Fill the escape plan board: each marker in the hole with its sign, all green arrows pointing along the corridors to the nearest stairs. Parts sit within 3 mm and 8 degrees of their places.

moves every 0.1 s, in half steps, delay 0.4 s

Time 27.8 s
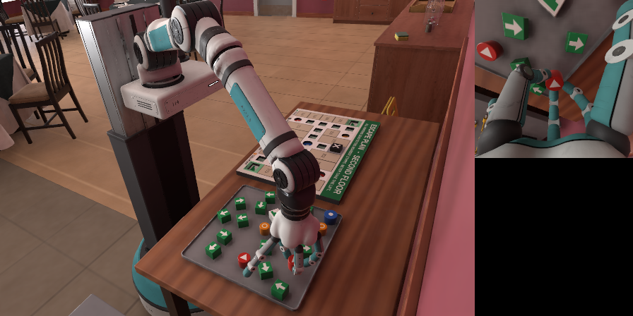C534 R516657375500600500561500421028t500479646i610464632m514519646r487518647l392465633e469541449

R506486541i494502504l506502504
R509488569500502500500i493502504l507502504
R512490593i493502504
R514494613500502500500i493502504l505502502
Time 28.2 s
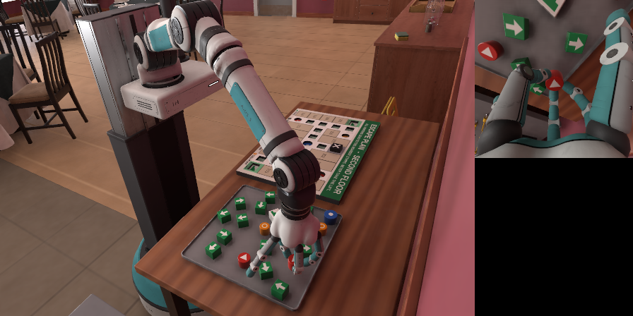C534 R516657376500600500561500421028t500479646i602467638m514519646r487518647l398467638e469541449

R516496623500504500500t500510495i495502503m495493496r506492495l504502502
R516498628r506491495l504501502
R518498627502502499500t500512494m494492495r507490494
R518498627502502499500t500513493m493491495
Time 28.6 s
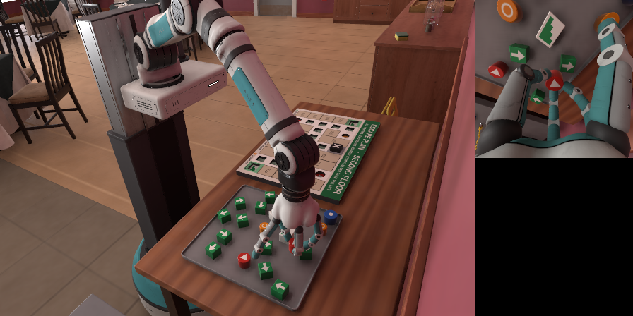C534 R518655389500600500560500420028t500479647i594469642m513519646r487517647l406469643e470530455

R516498628503504501500
R516498628t500509496i499500500m496494497r505493496
R517498625502502499500
R517498625502504499500t500510495m495493496r506491495
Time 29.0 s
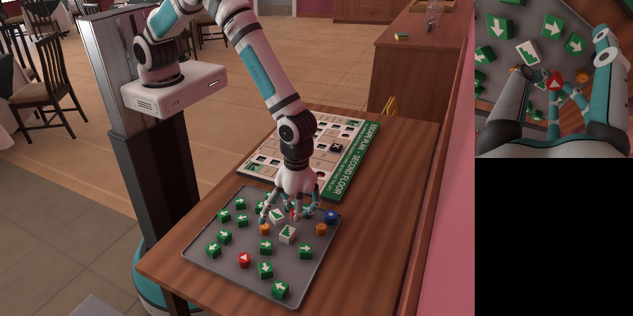C534 R522654416500600499558500419027t500479646i590471645m513518646r487517647l411471645e473518467

R515498626t500509495m495494496r505493496
R516498628500502500500t500511495m495493496r506492496
R518498627500502500500t500512494m494492495r507491495
R517498625502504499500t500510495m495493496r506492495
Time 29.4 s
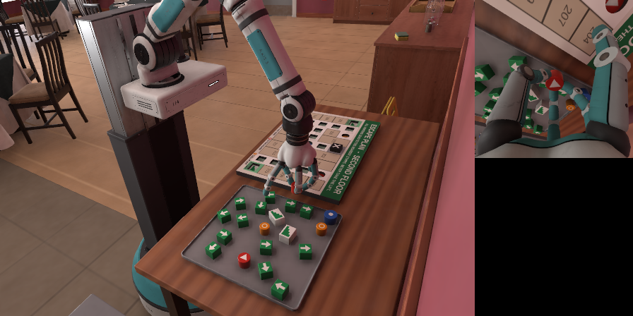C534 R526655440499600500557500418027t500479646i589471645m513519646r487517647l411471645e477510480

R516498623t500511494m494492495r507490494
R515498626502502499500t500513494m493491495
R515498626502502499500
R517498625502504499500r507490494
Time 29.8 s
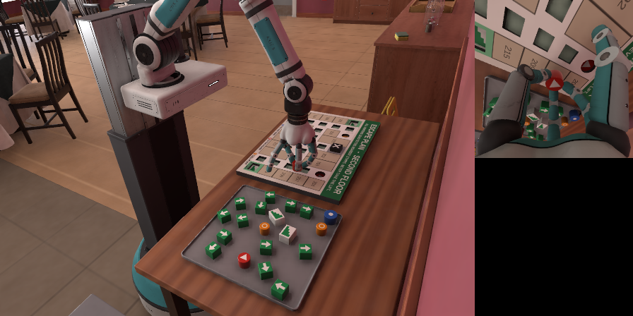C534 R531654472499600499555500416027t500479646i589471645m513519646r487517647l411471645e480506494

R517498625
R517498625503502501500
R517498625503502501500
R518498627502502499500
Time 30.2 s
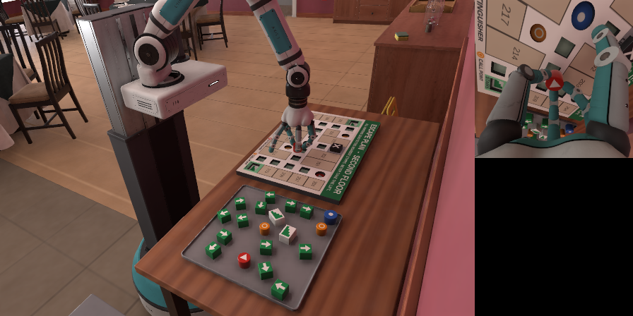C534 R535655499500600499553499415027t500480647i589471645m513518646r487517647l411471645e483505509

R518498627502504499500
R517498625
R515498622502502499500
R514500608502502499500
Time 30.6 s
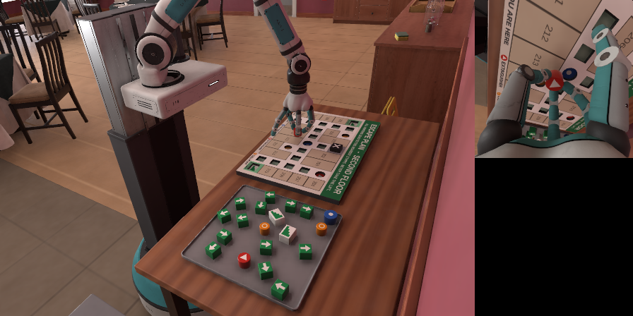C534 R539654526500600499551500414027t500480647i589471645m513519646r487517647l411471645e485506523

R511506587
R506510557502502499500
R504512533t500509496m495494497r505493497
R501508513
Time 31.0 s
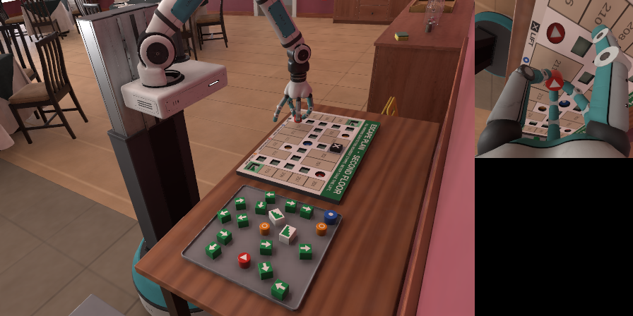C534 R543655554500600499549499413027t500480647i589471645m513519646r487517647l411471645e486509537

R499502503t500509495r505493496
hold
hold
hold
